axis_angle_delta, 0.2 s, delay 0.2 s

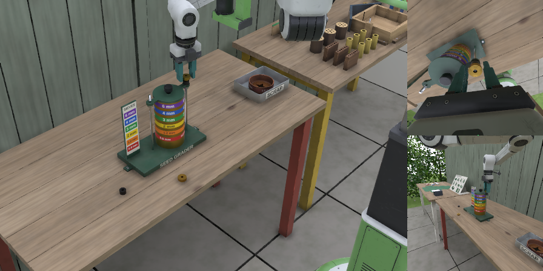R 718 75 258, -1 0 -100, -26 -97 0, 38. Base. Camera -408 1129 1201, 55 -56 -62, -71 -71 1

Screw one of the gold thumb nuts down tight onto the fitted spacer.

position: 0.0 0.0 0.0; rotation: 0.01 0.00 1.00 52.0
base: 0.0 0.0 0.0
